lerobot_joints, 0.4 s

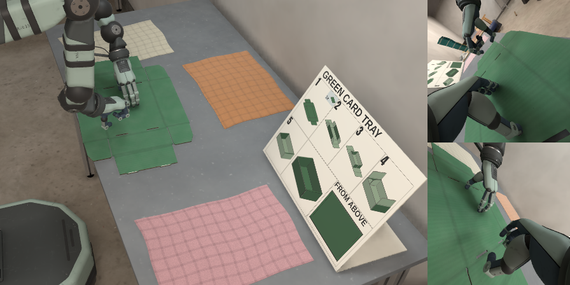R joints 107 -2 -3 123 -39 55 -49, 419 -106 52, 16 8 -98, 88 44 18, 25, tips 13 14 91, 13 65 91, 6 36 62, -9 34 56. L joints 90 24 42 88 5 -12 -104, 468 54 13, 2 -2 -100, -12 99 -3, 81, tips 14 8 102, 18 -89 104, 3 -90 105, -11 -90 102. Torso joints 795. Base. Camera 317 -1219 982, 25 69 -68, 95 -32 2
{"right_j1.pos": 106.8, "right_j2.pos": -2.2, "right_j3.pos": -2.9, "right_j4.pos": 123.2, "right_j5.pos": -38.9, "right_j6.pos": 55.4, "right_j7.pos": -48.5, "right_grip.pos": 30, "right_thumb_x.pos": 13.0, "right_thumb_y.pos": 13.6, "right_thumb_z.pos": 90.7, "right_index_x.pos": 13.3, "right_index_y.pos": 65.5, "right_index_z.pos": 91.5, "right_middle_x.pos": 5.6, "right_middle_y.pos": 36.1, "right_middle_z.pos": 62.0, "right_ring_x.pos": -8.6, "right_ring_y.pos": 34.0, "right_ring_z.pos": 55.6, "left_j1.pos": 90.3, "left_j2.pos": 24.0, "left_j3.pos": 42.4, "left_j4.pos": 87.9, "left_j5.pos": 5.0, "left_j6.pos": -11.9, "left_j7.pos": -104.2, "left_grip.pos": 100, "left_thumb_x.pos": 13.7, "left_thumb_y.pos": 8.3, "left_thumb_z.pos": 102.2, "left_index_x.pos": 17.7, "left_index_y.pos": -89.0, "left_index_z.pos": 104.3, "left_middle_x.pos": 3.0, "left_middle_y.pos": -89.6, "left_middle_z.pos": 104.9, "left_ring_x.pos": -10.5, "left_ring_y.pos": -90.1, "left_ring_z.pos": 102.1, "t1.pos": 795.2, "forward.pos": 0.0, "left.pos": 0.0, "turn_left.pos": 0.0}

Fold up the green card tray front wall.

{"right_j1.pos": 86.5, "right_j2.pos": 14.7, "right_j3.pos": -0.7, "right_j4.pos": 126.8, "right_j5.pos": -82.8, "right_j6.pos": 51.9, "right_j7.pos": -111.3, "right_grip.pos": 31, "right_thumb_x.pos": 12.9, "right_thumb_y.pos": 13.6, "right_thumb_z.pos": 90.7, "right_index_x.pos": 13.3, "right_index_y.pos": 64.7, "right_index_z.pos": 91.4, "right_middle_x.pos": 5.6, "right_middle_y.pos": 36.1, "right_middle_z.pos": 62.1, "right_ring_x.pos": -8.6, "right_ring_y.pos": 34.2, "right_ring_z.pos": 55.9, "left_j1.pos": 89.0, "left_j2.pos": 24.1, "left_j3.pos": 42.2, "left_j4.pos": 87.3, "left_j5.pos": 4.5, "left_j6.pos": -12.1, "left_j7.pos": -104.6, "left_grip.pos": 100, "left_thumb_x.pos": 16.8, "left_thumb_y.pos": 6.3, "left_thumb_z.pos": 103.2, "left_index_x.pos": 17.7, "left_index_y.pos": -89.0, "left_index_z.pos": 104.3, "left_middle_x.pos": 3.9, "left_middle_y.pos": -90.7, "left_middle_z.pos": 105.2, "left_ring_x.pos": -10.5, "left_ring_y.pos": -90.1, "left_ring_z.pos": 102.1, "t1.pos": 794.1, "forward.pos": 0.0, "left.pos": 0.0, "turn_left.pos": 0.0}
